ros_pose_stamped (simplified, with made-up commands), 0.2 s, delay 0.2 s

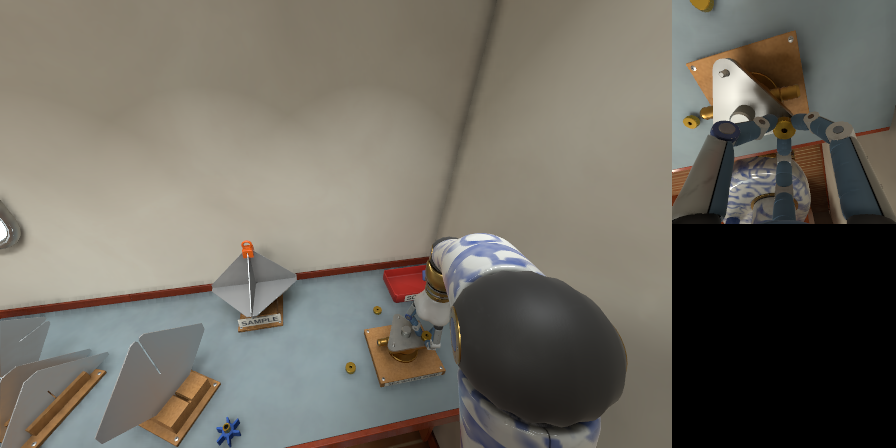R 442 5 102, 0 -1 -100, -42 -91 1, 19, tips 0 -17 146, 15 9 146, -15 9 146. Base. Camera 28 165 669, 83 13 -54, 16 -99 0
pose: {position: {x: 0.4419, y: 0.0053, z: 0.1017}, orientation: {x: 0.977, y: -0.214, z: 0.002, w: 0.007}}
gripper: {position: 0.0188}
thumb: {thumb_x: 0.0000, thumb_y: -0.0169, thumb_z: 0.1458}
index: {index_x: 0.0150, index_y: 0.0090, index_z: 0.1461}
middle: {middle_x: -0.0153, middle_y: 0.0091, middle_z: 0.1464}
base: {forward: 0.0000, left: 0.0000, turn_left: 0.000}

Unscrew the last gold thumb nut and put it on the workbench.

pose: {position: {x: 0.4428, y: 0.0057, z: 0.1019}, orientation: {x: 0.975, y: 0.221, z: 0.001, w: 0.006}}
gripper: {position: 0.0042}
thumb: {thumb_x: 0.0000, thumb_y: 0.0044, thumb_z: 0.1344}
index: {index_x: -0.0127, index_y: -0.0070, index_z: 0.1262}
middle: {middle_x: 0.0137, middle_y: -0.0069, middle_z: 0.1264}
base: {forward: -0.0001, left: 0.0000, turn_left: 0.000}
